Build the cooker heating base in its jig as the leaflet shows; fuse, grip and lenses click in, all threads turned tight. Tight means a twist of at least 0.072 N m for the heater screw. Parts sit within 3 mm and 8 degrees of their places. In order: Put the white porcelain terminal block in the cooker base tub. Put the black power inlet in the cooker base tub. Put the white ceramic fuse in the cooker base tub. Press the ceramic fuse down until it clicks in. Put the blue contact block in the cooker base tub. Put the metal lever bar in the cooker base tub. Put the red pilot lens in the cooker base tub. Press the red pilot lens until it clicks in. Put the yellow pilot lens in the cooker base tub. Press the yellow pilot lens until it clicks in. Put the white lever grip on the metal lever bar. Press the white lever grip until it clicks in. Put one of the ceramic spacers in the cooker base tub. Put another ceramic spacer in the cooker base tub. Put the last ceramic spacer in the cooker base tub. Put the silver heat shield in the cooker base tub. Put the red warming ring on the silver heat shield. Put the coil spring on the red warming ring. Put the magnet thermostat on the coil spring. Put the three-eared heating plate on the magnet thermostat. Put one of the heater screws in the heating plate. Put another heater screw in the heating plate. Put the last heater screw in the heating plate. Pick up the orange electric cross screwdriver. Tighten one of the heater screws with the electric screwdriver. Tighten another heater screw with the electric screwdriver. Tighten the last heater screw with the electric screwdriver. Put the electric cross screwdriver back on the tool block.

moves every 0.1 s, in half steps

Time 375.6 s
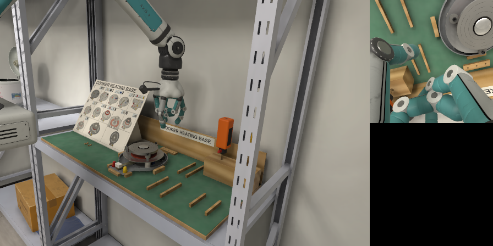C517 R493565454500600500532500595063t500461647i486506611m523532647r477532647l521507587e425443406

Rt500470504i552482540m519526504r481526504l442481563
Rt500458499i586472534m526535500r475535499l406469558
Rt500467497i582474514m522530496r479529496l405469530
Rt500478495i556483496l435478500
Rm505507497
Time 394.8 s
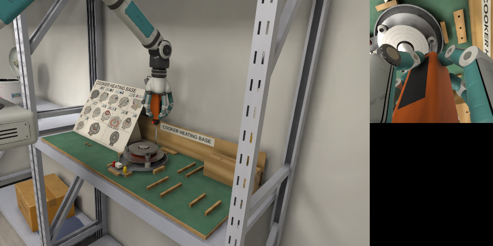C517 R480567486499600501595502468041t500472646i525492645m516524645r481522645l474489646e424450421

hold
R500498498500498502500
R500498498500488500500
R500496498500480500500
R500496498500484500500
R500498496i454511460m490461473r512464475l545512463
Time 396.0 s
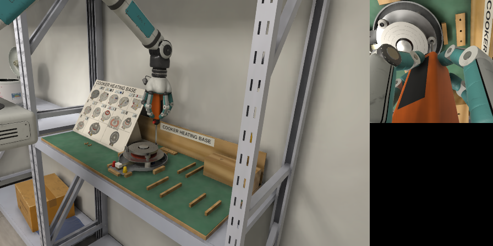C517 R480566486498600500598502478041t500472646i525491645m516523645r481522645l474490646e424450421

R500484496
R500486496i454510460m491461474r513464476l546512463
R500490498
hold
Ri454509462l546512462
hold
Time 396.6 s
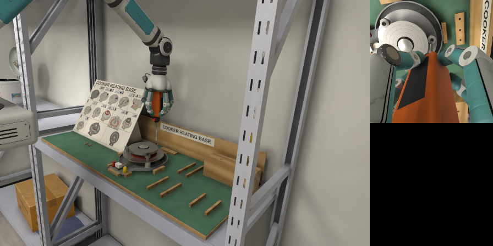C517 R480564486498600500598502478041t500472646i525491645m516523645r481522645l474490646e423450420

R498492496
R486474491
R469458485500498500500
R435460471500494500500
R406474458500492500500
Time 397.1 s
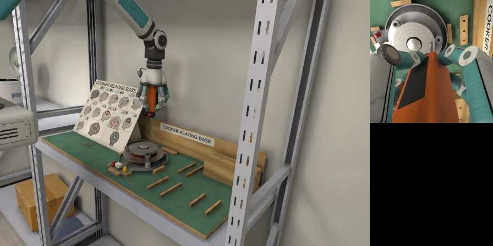C517 R473558483498600500598502480041t500472646i525491646m516523645r481522645l474490646e417444416

R400494456500492500500
R412510460500494502500
R443526473500496502500m491462475l546512461
R473532485500496502500
R490522494i454508463r513465476
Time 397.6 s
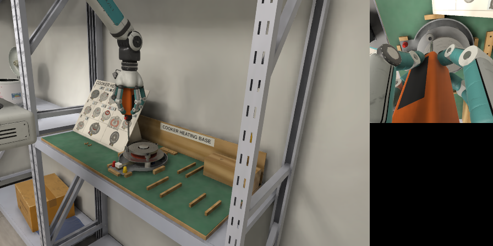C517 R454562476498600500599502486041t500472646i525491646m516523645r481522645l474490646e408438410

hold
hold
hold
R500498496
R500502498498500500500
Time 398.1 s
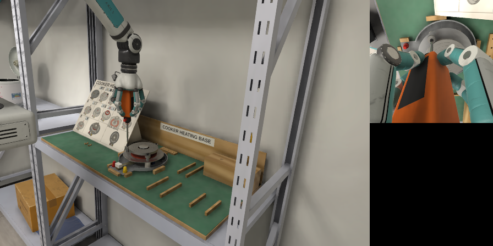C517 R453564476498600500599502486041t500472646i525490646m517523645r482523645l474490646e408438410

R498504498
R500502498
R500502498
R500502498
R500504496
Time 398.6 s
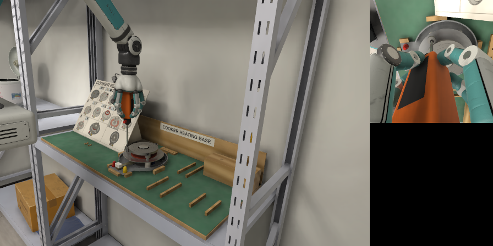C517 R453565476498600499599502486041t500472646i525490646m517523645r482523645l474490646e409439411

R500504496t500541469i455508464m491463476
R500506496
R500508496
hold
hold
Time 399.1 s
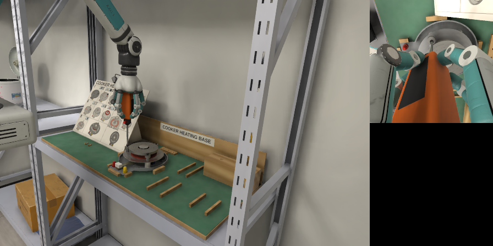C517 R453566476498600499599502486041t500472646i525490646m517523645r482523645l474490646e409439412

R500508496
hold
hold
R498508496
hold
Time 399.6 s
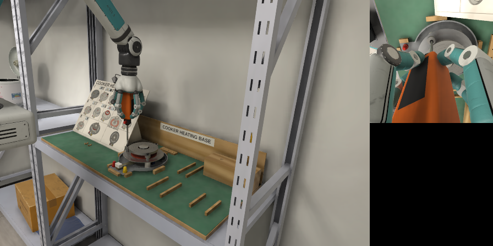C517 R453566476498600499599502486041t500472646i525490646m517523645r482523645l474490646e409439412

R500506496i454508463m491463477r512465477l546511462
hold
hold
hold
hold
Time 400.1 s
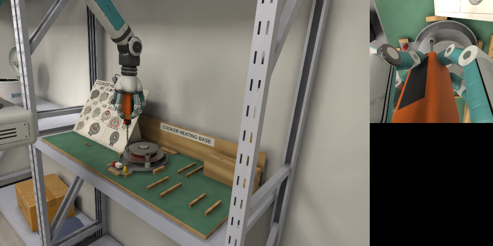C517 R453566476498600499599502486041t500472646i525490646m517523645r482523645l474490646e409439412

hold
R498506496
hold
hold
hold
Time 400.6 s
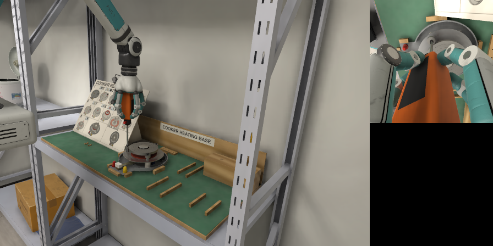C517 R453566476498600499599502486041t500472646i525490646m517523645r482523645l474490646e409439412

hold
R500506496
hold
hold
R498508496
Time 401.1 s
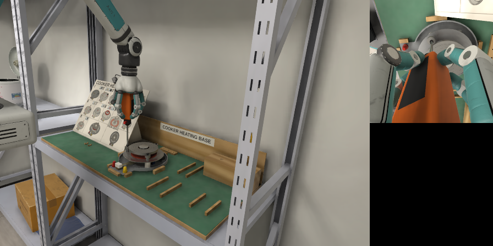C517 R453566476498600499599502486041t500472646i525490646m517523645r482523645l474490646e409439412

hold
hold
hold
Rt500541468i455507464m492463477
hold
